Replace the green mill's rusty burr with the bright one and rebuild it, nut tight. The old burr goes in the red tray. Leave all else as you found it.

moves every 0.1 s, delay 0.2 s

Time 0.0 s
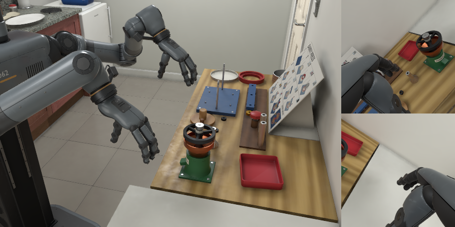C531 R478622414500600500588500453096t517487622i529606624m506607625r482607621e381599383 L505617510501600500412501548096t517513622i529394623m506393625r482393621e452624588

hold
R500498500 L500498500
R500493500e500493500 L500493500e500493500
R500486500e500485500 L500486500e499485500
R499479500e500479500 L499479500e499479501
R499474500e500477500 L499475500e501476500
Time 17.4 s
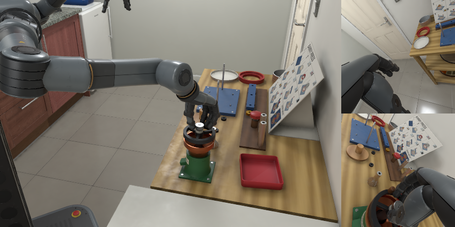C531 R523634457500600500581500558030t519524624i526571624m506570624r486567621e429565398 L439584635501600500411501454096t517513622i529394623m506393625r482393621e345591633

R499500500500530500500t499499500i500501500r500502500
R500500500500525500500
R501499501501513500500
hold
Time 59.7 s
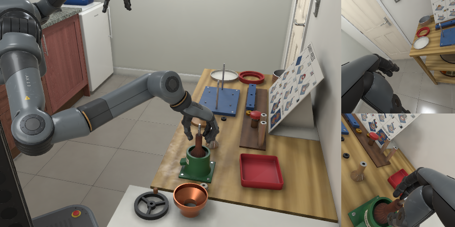C531 R522646456500600500598500517032t517521623i526569625m506571624r485569621e420608409 L440584634501600501411501454096t517513622i529394623m506393625r482393621e345591633

Rt500504500i500496500m500496500r500495500
Rt500504500i500495500m500496500r500495500
Rt500504500m500496500r500495500
Rt500504500i500501500m500496500r500495500
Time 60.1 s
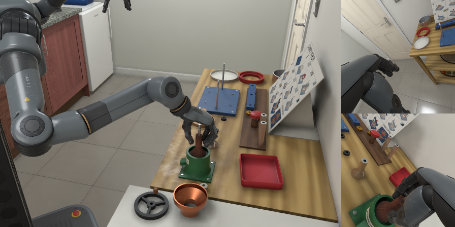C531 R522649456500600500598500517023t517525623i525564625m506566624r486564621e419609409 L440584634501600500411501454096t517513622i529394623m506393625r482393621e345591633

Rt500504500i500501500m500496500r500495500
Rt500504500m500496500r500495500
Rt500502500m500501500r500495500
Rt500503499i500497499m500499499r500501500
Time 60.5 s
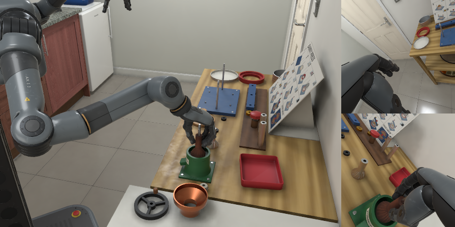C531 R522649456500600500598500517016t517530623i525563625m506561624r486557621e419609409 L440584634501600500411501454096t517513622i529394623m506393625r482393621e345591633

Rt500507498i500495499m500498499r500502500
Rt500506498
Rt501507498i500496499m500497499
Rt501508498i500495499
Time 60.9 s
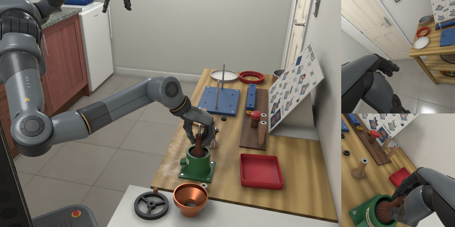C531 R522649456500600500598500517014t517532623i525562625m506561624r487556621e419609409 L440584634501600500411501454096t517513622i529394623m506393625r482393621e345591633

hold
Rt501509498m500496499r500499500
Ri500494498
R500499500
R500494500
R499487500
R499475500t501510497m500495498
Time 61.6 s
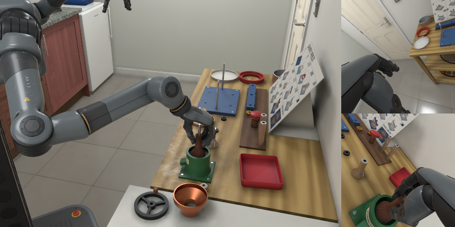C531 R522648456500600500598500517012t517532623i525561625m506560625r487555621e419609409 L440584634501600500411501454096t517513622i529394623m506393625r482393621e345591633

R499464500t501511497i499493498
R499457501t501512496
R499454500t501513496i499492497
R499454500m500494497
